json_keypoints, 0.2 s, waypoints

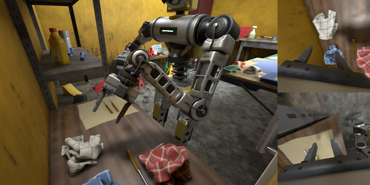R 294 -254 859, 20 0 -98, -97 16 -20, 45. L 497 152 1004, 63 3 -78, -68 51 -53, 72. Base. Camera 590 515 1269, -46 -76 -46, -85 52 -2
{"right": {"points": [269.8, -254.1, 976.1, 325.4, -258.8, 865.0, 262.7, -248.8, 852.1]}, "left": {"points": [421.2, 148.1, 1097.0, 465.8, 175.2, 979.5, 528.0, 128.0, 1028.4]}, "base": [0.0, 0.0, 0.000]}

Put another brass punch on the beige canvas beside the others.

{"right": {"points": [270.2, -254.4, 976.2, 325.4, -258.8, 864.9, 262.7, -249.0, 852.2]}, "left": {"points": [404.0, 184.8, 1055.5, 435.4, 197.6, 936.2, 488.5, 178.9, 964.9]}}
